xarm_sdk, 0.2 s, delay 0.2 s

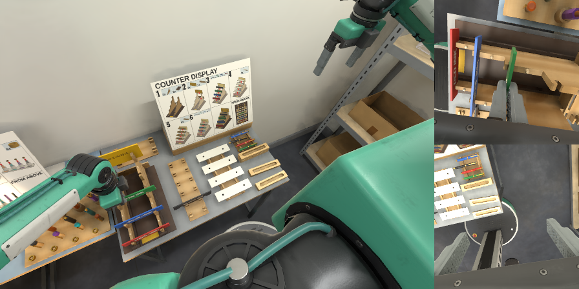R 437 -244 1255, 0 0 -100, 0 -100 0, 110. L 414 448 938, -1 -1 -100, 100 6 -1, 3. Base. Camera 120 272 1580, 49 -25 -83, -39 -92 5
right.set_servo_cartesian([437.2, -243.8, 1254.6, 180.0, 0.1, 0.0])
right.set_gripper_position(850)
left.set_servo_cartesian([414.1, 447.6, 937.6, -179.7, 0.5, 93.2])
left.set_gripper_position(23)
base.move(0.0, 0.0, 0.0)

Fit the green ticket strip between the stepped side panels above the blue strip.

right.set_servo_cartesian([437.1, -244.0, 1254.6, 180.0, 0.1, 0.0])
left.set_servo_cartesian([414.1, 448.0, 922.8, -179.7, 0.5, 93.2])
left.set_gripper_position(0)
base.move(0.1, 0.0, 0.0)
